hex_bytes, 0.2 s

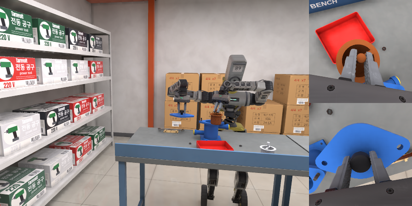R 205 336 1579, 1 100 0, -94 0 33, 33. L 423 301 1447, -42 78 -46, -74 0 67, 15. Base. Camera 1384, 0 17 99, 100 -1 0

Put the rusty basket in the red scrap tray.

800800800800800800FFF85B6CA9E68228027E9FFF800800800
